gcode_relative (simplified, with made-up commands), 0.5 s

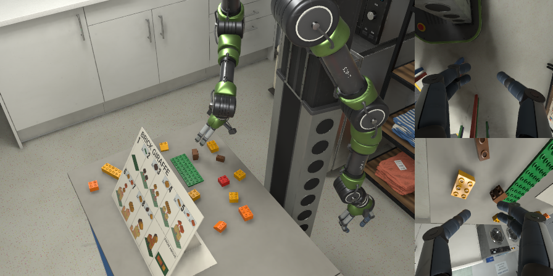R 185 -178 875, 42 -20 -89, 71 68 18, 47, tips 0 -33 146, 12 31 147, -12 31 147. L -239 262 684, -2 0 -100, -99 13 2, 46, tips 0 32 145, 12 -31 147, -12 -31 147. Base. Camera 551 972 1985, -23 -70 -68, -95 33 -2

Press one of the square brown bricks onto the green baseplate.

T1 G91 G1 X32.1 Y15.8 Z-5.9 A-10.8 B-3.4 C27.0 S47.0
T2 G91 G1 X0.0 Y0.0 Z0.0 A0.0 B0.0 C0.0 S45.9
